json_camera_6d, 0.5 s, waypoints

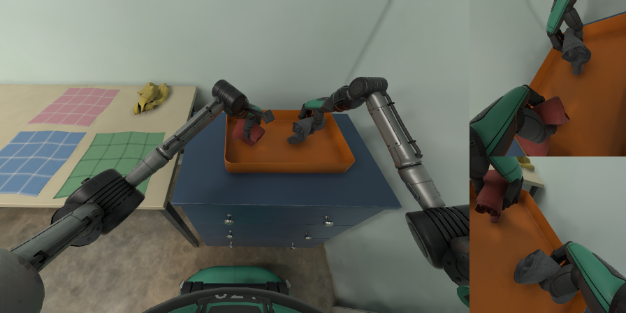R 259 -104 621, 1 64 77, -49 -67 56, 15, tips 15 32 125, 21 62 126, 4 61 125, -13 57 122, -28 57 109. L 58 -83 608, 0 61 79, -58 64 -50, 13, tips 14 -28 125, 21 -57 126, 4 -56 126, -13 -52 123, -28 -52 109. Base. Head 0 45. Camera 1285, 0 -61 -79
{"right": {"position": [0.259, -0.104, 0.621], "rotation": [-0.874, 0.382, -0.301, -0.486, -0.667, 0.565], "gripper": 0.015, "thumb": [0.015, 0.032, 0.125], "index": [0.021, 0.062, 0.126], "middle": [0.004, 0.061, 0.125], "ring": [-0.013, 0.057, 0.122], "little": [-0.028, 0.057, 0.109]}, "left": {"position": [0.058, -0.083, 0.608], "rotation": [0.811, 0.465, -0.354, -0.584, 0.642, -0.497], "gripper": 0.013, "thumb": [0.014, -0.028, 0.125], "index": [0.021, -0.057, 0.126], "middle": [0.004, -0.056, 0.126], "ring": [-0.013, -0.052, 0.123], "little": [-0.028, -0.052, 0.109]}, "base": [0.000, 0.000, 0.000], "head": [0.001, 0.786]}

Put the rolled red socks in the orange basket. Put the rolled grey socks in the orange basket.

{"right": {"position": [0.265, -0.084, 0.632], "rotation": [-0.874, 0.382, -0.300, -0.476, -0.557, 0.680], "gripper": 0.000, "thumb": [0.017, 0.044, 0.121], "index": [0.021, 0.055, 0.123], "middle": [0.004, 0.058, 0.124], "ring": [-0.012, 0.056, 0.121], "little": [-0.028, 0.057, 0.109]}, "left": {"position": [0.065, -0.077, 0.634], "rotation": [0.811, 0.466, -0.354, -0.585, 0.664, -0.466], "gripper": 0.000, "thumb": [0.016, -0.040, 0.122], "index": [0.020, -0.049, 0.124], "middle": [0.004, -0.053, 0.124], "ring": [-0.012, -0.049, 0.122], "little": [-0.028, -0.051, 0.109]}, "base": [0.000, 0.000, 0.000], "head": [0.002, 0.786]}
